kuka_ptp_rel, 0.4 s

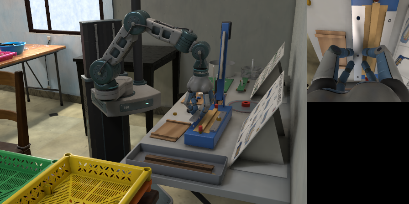R joints 42 -88 30 90 0 61 52, 478 198 102, -1 0 -100, 100 -10 -1, 36, tips 0 -27 157, 28 0 157, 0 28 157, -28 0 157. Torso joints 532. Base. Camera 1571 -578 613, -84 43 -33, 46 89 -2

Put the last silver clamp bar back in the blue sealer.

PTP_REL {A1 -0.02, A2 0.02, A3 0.22, A4 0.13, A5 0.00, A6 -0.32, A7 -0.01}
GRIP(20.7)
